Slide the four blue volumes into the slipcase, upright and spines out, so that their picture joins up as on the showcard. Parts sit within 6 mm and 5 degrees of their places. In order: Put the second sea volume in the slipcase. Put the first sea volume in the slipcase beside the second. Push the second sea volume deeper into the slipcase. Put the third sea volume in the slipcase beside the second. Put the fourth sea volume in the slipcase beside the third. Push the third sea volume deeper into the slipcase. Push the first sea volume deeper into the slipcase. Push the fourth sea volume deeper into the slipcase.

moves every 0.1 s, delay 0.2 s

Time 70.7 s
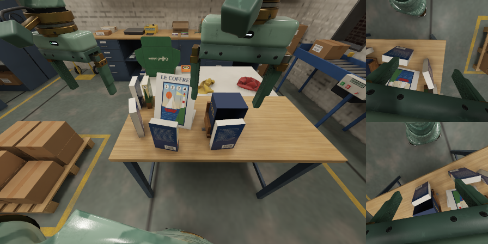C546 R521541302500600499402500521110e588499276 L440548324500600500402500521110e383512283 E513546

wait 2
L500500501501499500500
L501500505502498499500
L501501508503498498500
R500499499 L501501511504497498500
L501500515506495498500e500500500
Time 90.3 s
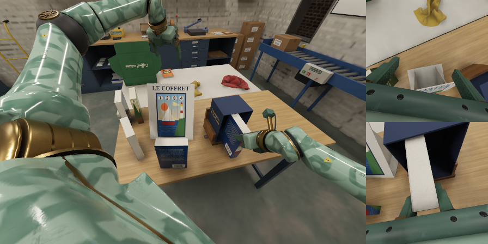C546 R559608335483573566597501524034e607561238 L482557414515592536592500461110e429521339 E541546

R495501521
R496502520
R497502517
R497502514
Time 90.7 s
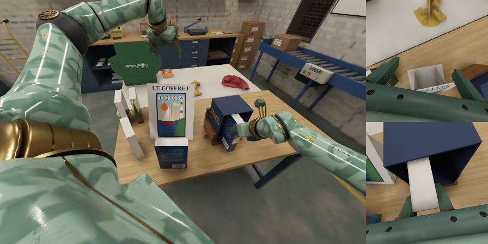C546 R557608343484575564597501523034e602560244 L482557414515592536592500461110e429521339 E541546

R498502508
hold
hold
R501503501500500500516 L492505485499514500500
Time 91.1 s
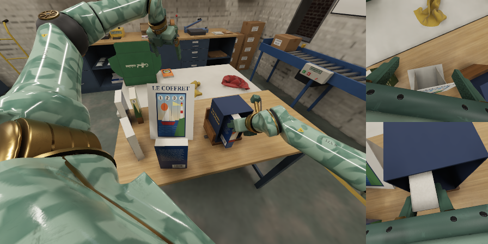C546 R556608348484575564597501523034e597560248 L482557414515592536592500461110e429521339 E541546

R501503500 L484512471499527501500
R500503498 L479513466499531500500
R501498494 L479512464499532500500
R505488482 L480512462499533501500
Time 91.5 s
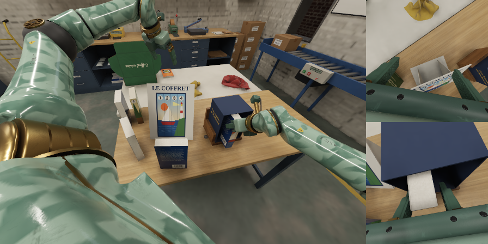C546 R556608348484576563597501523050e597560248 L478560406523592530579500439110e421524336 E541546

R507477471 L481512463499532501500
R508473466 L480513463499532500500
R510474466 L478514464499532500470
R525484472498497499500 L477516466499533501500
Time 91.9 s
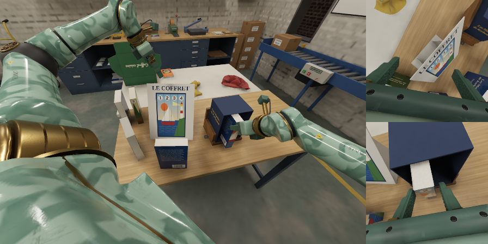C546 R558600337485575564597501523050e606556241 L468567388535593514536500407110e404536327 E541546

R542494479496495499500 L477517467499532501500
R551499483495495499500 L476519468499532501500
R552498483496495499530 L474520469500532501500
R551497482496495499500 L472522470500532501500e489516485
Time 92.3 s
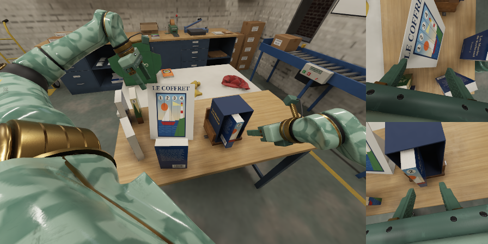C546 R572596328483577561596500527050e614552231 L459573375536593498494500400080e398542322 E541546

R552497482496495499500 L470524470499533501500e489515484
R552498483496495499500 L469524472499533501500e489512483
R548498484497496498500 L468525473500532502500
R529498490498497499500 L466524473500532501500
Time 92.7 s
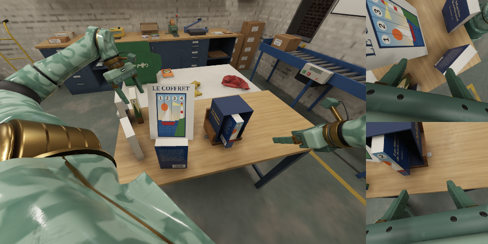C546 R595595321479581555594500535080e620549220 L447583363530594482447501415080e392550314 E541546

R509499496 L467521473500530501500
L478512483500519501500
hold
hold
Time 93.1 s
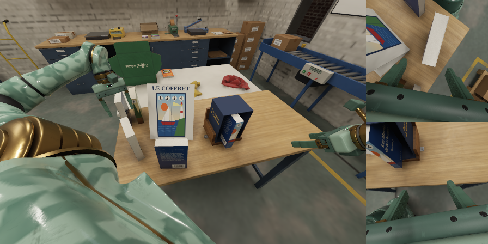C546 R605595317478582552592501538080e622548216 L433593351519594472416501446080e387552305 E541546

L500500500
hold
hold
R499500500
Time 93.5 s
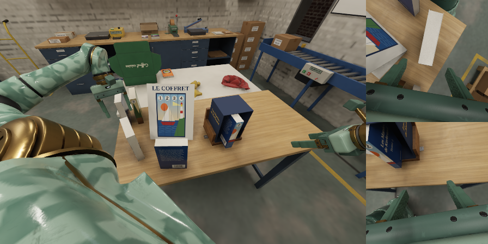C546 R605595317478582552592500538080e621548216 L432593351518594471415500448080e386551304 E541546

R499501499 L500500499
hold
hold
hold
